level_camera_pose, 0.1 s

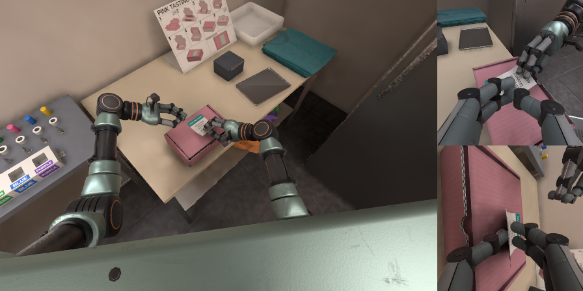R -37 645 434, -80 47 37, -33 -86 38, 3, tips 0 -10 144, 12 9 146, -12 10 147. L -134 585 448, 83 50 24, 28 0 -96, 0, tips 0 1 142, 12 -1 144, -12 -1 144. Base. Camera 747, 0 87 49, 100 0 0
R491661358420547537467414538003t500500500i500500500m500500500 L467646362583550524528500404000t500500500i500500500m500500500 B500500500

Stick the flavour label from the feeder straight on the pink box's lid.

R491661358420547537467414538002t500501500i500499500m500499500 L467648363t500479485i500517490m500518490
